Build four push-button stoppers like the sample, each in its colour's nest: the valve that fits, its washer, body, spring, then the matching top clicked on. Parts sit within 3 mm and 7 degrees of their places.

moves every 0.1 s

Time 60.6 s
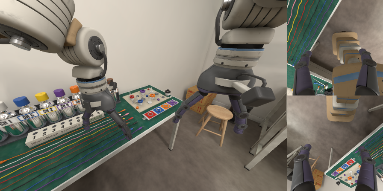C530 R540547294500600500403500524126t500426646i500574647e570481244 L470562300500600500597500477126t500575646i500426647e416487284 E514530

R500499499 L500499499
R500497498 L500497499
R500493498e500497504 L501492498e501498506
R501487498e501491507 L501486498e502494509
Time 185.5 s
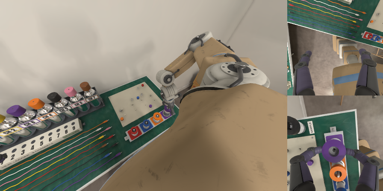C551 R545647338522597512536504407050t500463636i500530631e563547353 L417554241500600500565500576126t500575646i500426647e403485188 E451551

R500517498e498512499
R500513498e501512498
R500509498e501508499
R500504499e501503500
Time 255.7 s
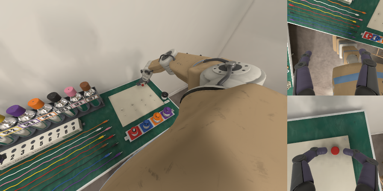C551 R498662417483589543593501536038t500473630i500527631e534563351 L417554240500600500565500576126t500575646i500426647e403484187 E451551

R501498498501500500500
hold
hold
R500505498t500505500i500494500
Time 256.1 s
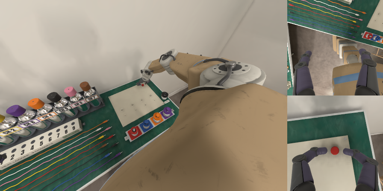C551 R498662417483588544593500536038t500473630i500527631e535563351 L417554240500600500565500576126t500575646i500426647e403485187 E451551

R500511498t500511500i500488500
R500508498t500511500i500488500
Rt500508500i500489500
R501498498t500495499i500499499
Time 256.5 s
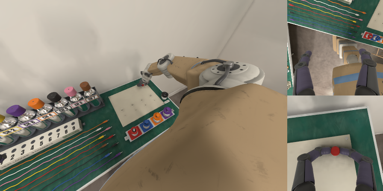C551 R498665417483588544593500536019t500482631i500518631e532567349 L417554240500600500565500576126t500575646i500426647e403485188 E451551

Rt500498497i500493496
Rt500504495i500487492
R500497499t500510494i500485491
R500492498500502500500i500487493
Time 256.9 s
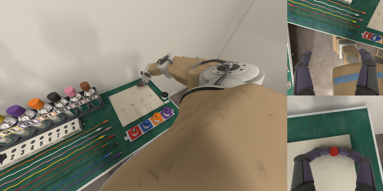C551 R498665417483588544594500535018t500480628i500515629e532567349 L417554240500600500565500576126t500575646i500426647e403484187 E451551

R500485497500504500500t500512495i500484492
R501476495500509500500
R499468490500514500500
R497463476500517500500i500482490
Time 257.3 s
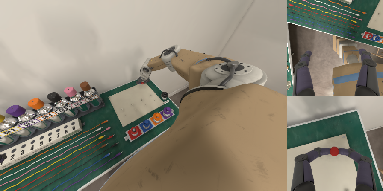C551 R498655414490588546598501520018t500481629i500515630e536559353 L417554240500600500565500576126t500575646i500426647e403484187 E451551

R496463462500517499500
R495472452500516499500
R494481445500517499500
R494490442499517499500
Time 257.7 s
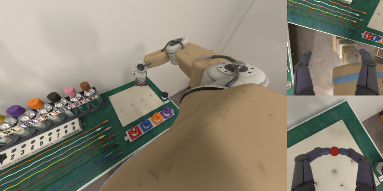C551 R496646397500588547600500500018t500481629i500515630e540551355 L417554240500600500565500576126t500575646i500426647e403485188 E451551

R493495441499517499500
R493498440500517499500e465505494
R494498441500517500500e456499491
R494498440500518499500e448495487
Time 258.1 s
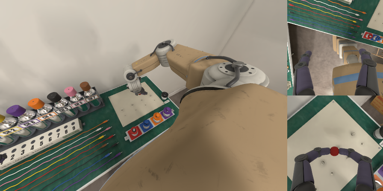C551 R493645370511588546596502473018t500481629i500515630e528553353 L417554240500600500565500576126t500575646i500426647e403485188 E451551

R494499441499518499500e444494481
R494499440499518499500e443491476
R495499441499517499500e446490472
R496499441500517498500e450493468
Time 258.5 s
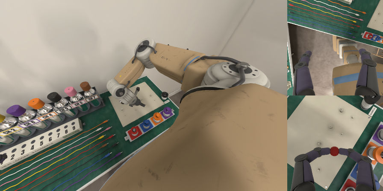C551 R491645346522589541587501451018t500481629i500515630e506549344 L417554240500600500565500576126t500575646i500426647e403484188 E451551

R496499442500518498500e456496466
R495499441499518499500e459494463
R495499441499517499500e462492461
R495499442499517499500e466491459
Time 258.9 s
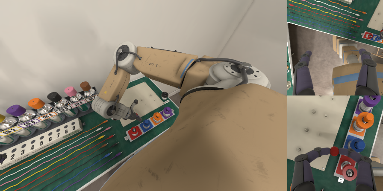C551 R488644322532588534573500431018t500481629i500515630e488546329 L417554240500600500565500576126t500575646i500426647e404484188 E451551

R495500446499517500500e472493461
R496501454499518500500e480495468
R498503465499516499500
R499504479499511500500
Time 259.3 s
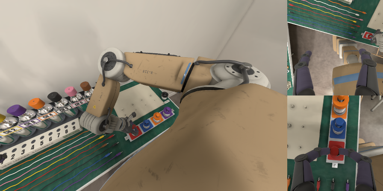C551 R487646305540588526555500416018t500481629i500515630e480545316 L417554241500600500565500576126t500575646i500426647e404485188 E451551

R500505491500506500500
R501504497
Rt500510496i500482489
hold
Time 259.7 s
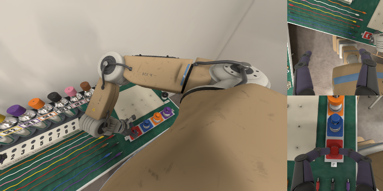C551 R486647303541588525552500414018t500481629i500515630e479547315 L417554240500600500565500576126t500575646i500426647e404485188 E451551

hold
hold
hold
R502499502
hold
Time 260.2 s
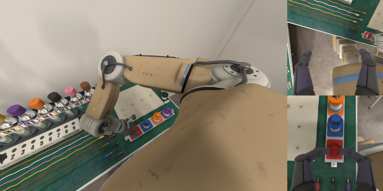C551 R487647303540588525552500414018t500481629i500515630e479547315 L417554240500600500565500576126t500575646i500426647e404485188 E451551

R502499501
hold
hold
R502501499
R502503498t500517490i500473480
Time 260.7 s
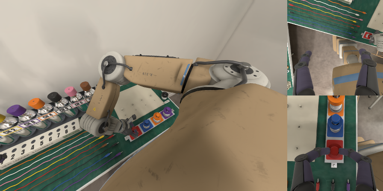C551 R487648303541588525552500414018t500481629i500515630e479547315 L417554240500600500565500576126t500575646i500426647e403485188 E451551

R502504498t500524484i500465469
R501504499i500465467
R501505500t500525483i500464467
R502506501
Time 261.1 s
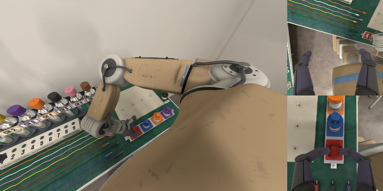C551 R487650303541588525552500414017t500481629i500515630e479549315 L417554241500600500565500576126t500575646i500426647e403485188 E451551

R502507500t500525483
R502508500
R503508500
hold
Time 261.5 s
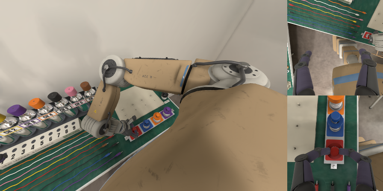C551 R487650304540588525552501414017t500481629i500516630e479549315 L417554241500600500565500576126t500575646i500426647e403485189 E451551

hold
R502501500t500525483i500463469
R502496500
R502495500
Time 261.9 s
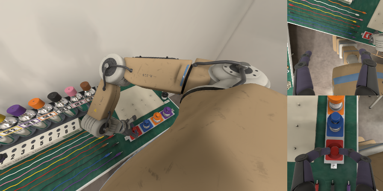C551 R487649303540588525552500414017t500482630i500515631e480549315 L417554241500600500565500576126t500575646i500426647e403485188 E451551

Rt500525482i500463467
hold
Rt500524482i500464468
Rt500524483i500465469
Rt500519488i500471479
